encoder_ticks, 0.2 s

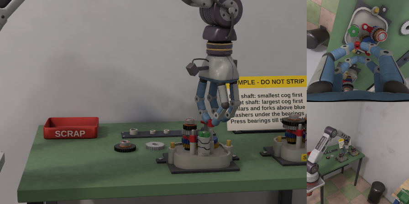R joints -14 37 88 1 55 -104, 893 152 115, 0 1 -100, -47 88 1, 10, tips 19 -14 146, 18 12 146, -18 6 144, -18 -6 144. Torso joints 375. Camera 581 -983 406, 14 97 -21, 99 -14 0
1888,2467,3052,2054,2671,864,10,19,-14,146,18,12,146,-18,6,144,-18,-6,144,375

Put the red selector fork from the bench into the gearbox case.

1888,2478,3059,2054,2653,864,0,19,-1,140,18,-5,138,-18,-7,138,-18,7,138,375
